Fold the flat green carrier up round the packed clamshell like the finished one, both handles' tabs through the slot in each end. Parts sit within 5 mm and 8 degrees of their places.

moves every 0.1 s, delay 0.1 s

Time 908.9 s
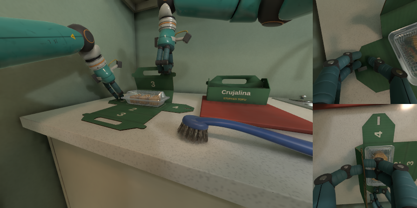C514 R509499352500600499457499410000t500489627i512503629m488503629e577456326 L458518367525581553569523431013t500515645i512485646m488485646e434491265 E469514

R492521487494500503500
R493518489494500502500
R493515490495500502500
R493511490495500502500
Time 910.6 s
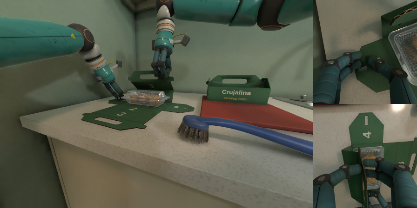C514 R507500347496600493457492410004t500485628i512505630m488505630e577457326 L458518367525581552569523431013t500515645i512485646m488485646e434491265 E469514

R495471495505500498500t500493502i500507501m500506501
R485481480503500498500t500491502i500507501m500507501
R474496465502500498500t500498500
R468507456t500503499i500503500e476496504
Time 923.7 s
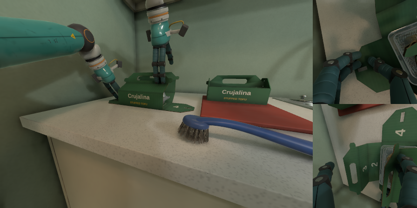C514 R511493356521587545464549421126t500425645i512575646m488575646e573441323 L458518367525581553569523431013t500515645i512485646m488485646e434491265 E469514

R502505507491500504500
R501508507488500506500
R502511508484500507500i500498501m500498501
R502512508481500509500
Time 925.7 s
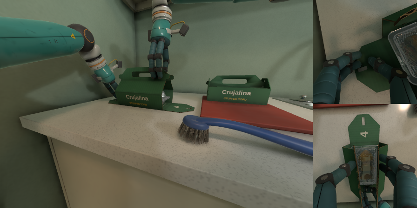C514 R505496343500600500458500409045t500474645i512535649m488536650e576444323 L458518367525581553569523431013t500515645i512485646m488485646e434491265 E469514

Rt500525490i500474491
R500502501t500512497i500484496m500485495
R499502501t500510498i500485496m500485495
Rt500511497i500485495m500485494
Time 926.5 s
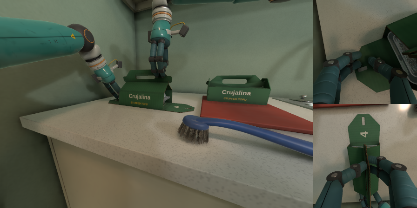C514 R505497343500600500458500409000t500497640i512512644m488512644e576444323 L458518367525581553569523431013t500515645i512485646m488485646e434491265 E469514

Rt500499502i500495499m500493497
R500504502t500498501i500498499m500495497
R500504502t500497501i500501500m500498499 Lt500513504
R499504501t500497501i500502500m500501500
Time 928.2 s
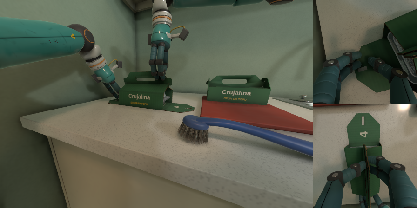C514 R505499343499600499459499409000t500496642i512511645m488511643e577445324 L458518367525581553569523431013t500515645i512485646m488485646e434491265 E469514

R500508503496500502500
R500508503496500502500i500486494m500481490
R500508503496500502500
R500508503496500501500
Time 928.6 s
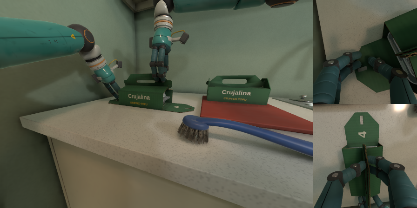C514 R505501344497600494459493409000t500495642i512510645m488510643e577446324 L458518367525581553569523431013t500515645i512485646m488485646e434491265 E469514

hold
Ri500486495m500480490 Lt500514504
hold
hold
R500507501t500512494i500491497m500483491
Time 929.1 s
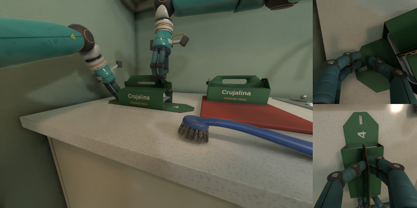C514 R505502344496599490459489409000t500495643i512510645m488510643e577447324 L458518367525581553569523431013t500515645i512485646m488485646e434491265 E469514

R500510501t500506498i500496499m500487494
R500512502t500504499i500498499m500490496
R500513502t500502500i500499500m500493498
R500516502499500500500t500501500i500499500m500495498
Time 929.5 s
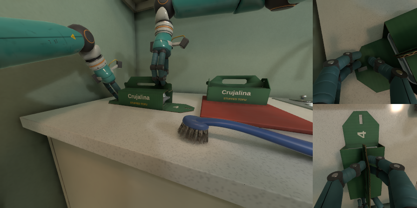C514 R505504344495599491459489409000t500495643i512511646m488511643e578448324 L458519367525581553569523431013t500515645i512485646m488485646e434491265 E469514

R500517502t500500501i500500501m500496499
R500513501i500501500m500497499
R500510501t500501500m500498500
R500508501t500502499i500500501m500497500
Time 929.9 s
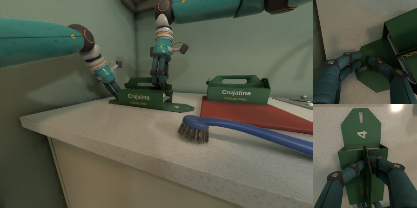C514 R505508344495599490459489409002t500493644i512511646m488511644e578449324 L458518367525581553569523431013t500515645i512485646m488485646e434491265 E469514

Ri500500501
Rm500497500
Rt500501500m500498500
Rt500504499i500499500m500495498 L498512499t500518504i500496500m500496500
Rt500512494i500493498m500489495 L495503498
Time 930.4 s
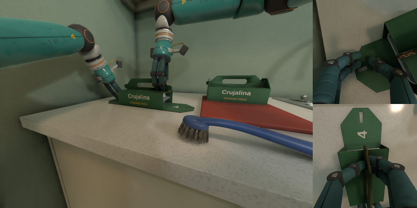C514 R505508344495599490459489409001t500493644i512511646m488511645e578450325 L458518367525581553569523431013t500515645i512485646m488485646e434491265 E469514

R500504501t500521488i500485494m500482491 L491494493499500500500t500519504
Rt500523487i500483493m500480490 L485490478499499496500t500516503
R500501500i500483493m500479489 L482490464500498493500t500497500i500504500m500504500e470532477
R500493500 L484495459500498492500t500486496i500503499m500502499e473536474
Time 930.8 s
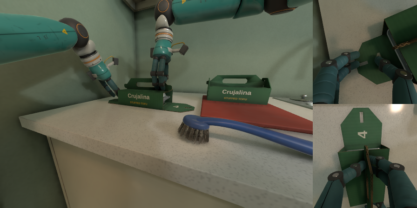C514 R505508344495599489459488409000t500496643i512511646m488511644e578450324 L455516362526581552570521432034t500532649i512481646m488481646e429494262 E469514

R500483499m500478488 L490499462500498492500t500476492i500509497m500509497e480532475
R501472500502500504500t500520488 L497501470499499493500t500492498i500501500m500500501
R501466501504500508500 L501501476499499495500t500489496i500507498m500507498
R503466503503496507500 L504501479499499496500t500502503i500498502m500499502
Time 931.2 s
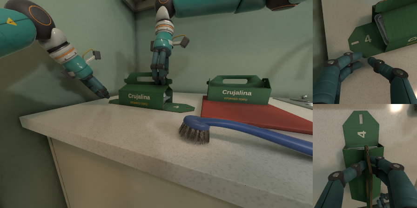C514 R505501344493599491459489409000t500496643i512511646m488510644e579447323 L450514347533578553574514434009t500513643i512487645m488487645e420508252 E469514

R503471507501491505500 L505502480499500497500t500495499i500504499m500505499
R503479514501484503500 L505502481500500497500t500504502i500497501m500497501
R504487520500478501500m500477487 L505502481500499496500i500498501
R504494522500475500500e486499504 L506502480499499496500m500497501e500515489
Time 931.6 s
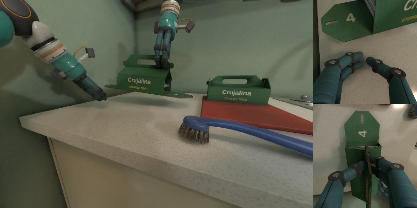C514 R506489347486599493473489404000t500496643i512511646m488510644e582444321 L452515338536576554575510435006t500511644i512489645m488489645e417514247 E469514

R504499523500474500500 L506502480499500497500e502514490
R502500523501474500500 L506501481499500497500
R501501523501474500500 L506501481500499496500
R499501523500473500500t500520489i500484494m500477486 L505502481500499496500
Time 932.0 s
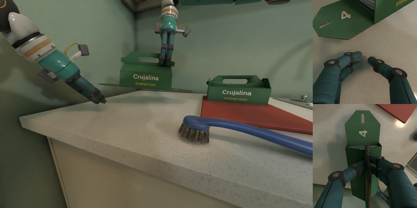C514 R508487357490599488510489401000t500496643i512511646m488510644e575445324 L455515329540575553576506435012t500515645i512486647m488486646e417519243 E469514

R498501522500473499500 L506502480499499497500
R496500521500473500500 L508501482499500497500
R495500521501474500500 L510501486500500497500e505511493
R494500520501474500500 L513502497500500497500e509507500
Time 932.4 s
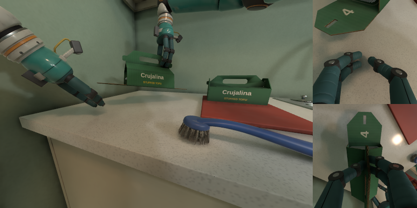C514 R507487366496599484547488413000t500495644i512511646m488509644e564446326 L457515321542573554577502436012t500515645i512486647m488486646e417524238 E469514

R494501518500475500500m500477485 L516502508e511501507
R495500514500481500500 L516502515
R497501509500487500500 L515502517
R498500504 L514502516
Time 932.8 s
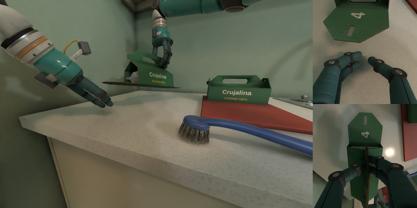C514 R505487374501599484574488434000t500495644i512511646m488509643e551447327 L463516323544572554577500436012t500515645i512486647m488486646e421525240 E469514

R499501501501498500500 L511502514
R500508500502500499500 L506501508
R500518500503500498500t500520488m500476485
R500528499505500496500 L500500500
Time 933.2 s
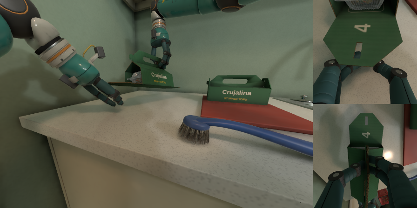C514 R505488375503599486578489438000t500495644i512511646m488509643e550447327 L468516329544572554577500436012t500515645i512486647m488486646e423523243 E469514

R499534499506500496500
R500532500504500497500
R500526500 Li500499500
R500521500
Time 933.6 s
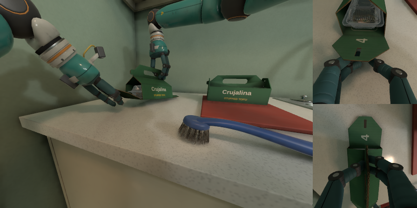C514 R505501375508599492577489438000t500495644i512510647m488509643e554452328 L468516329544572554577500436012t500515645i512486647m488486646e423523243 E469514

R501519500500501499500
R501512501t500519489i500485493m500476484
R501507501
R501504501500500500500
